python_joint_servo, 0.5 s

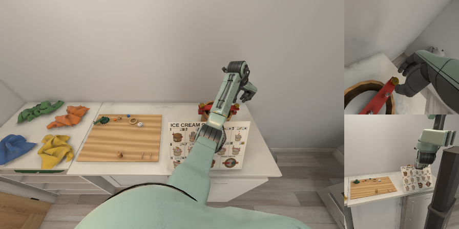R joints 54 55 68 -26 -95 38, 467 -659 249, 0 0 -100, -18 -98 0, 39, tips 17 27 149, 31 85 150, 8 85 150, -13 50 71. Torso joints 723. Base. Head -25 49. Camera 101 -35 791, 60 -28 -75, -43 -90 0
arm.servo_j([0.939, 0.956, 1.195, -0.455, -1.661, 0.658])
arm.gripper.move(0.039)
arm.move_thumb(0.017, 0.027, 0.149)
arm.move_index(0.031, 0.085, 0.150)
arm.move_middle(0.008, 0.085, 0.150)
arm.move_ring(-0.013, 0.050, 0.071)
torso.move(0.723)
base.move(0.000, 0.000, 0.000)
head.move(-0.443, 0.849)

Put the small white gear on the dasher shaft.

arm.servo_j([0.821, 0.918, 1.439, -0.498, -1.867, 0.604])
arm.gripper.move(0.052)
arm.move_thumb(0.019, 0.021, 0.149)
arm.move_index(0.031, 0.093, 0.150)
arm.move_middle(0.008, 0.092, 0.150)
arm.move_ring(-0.013, 0.048, 0.080)
head.move(-0.442, 0.849)
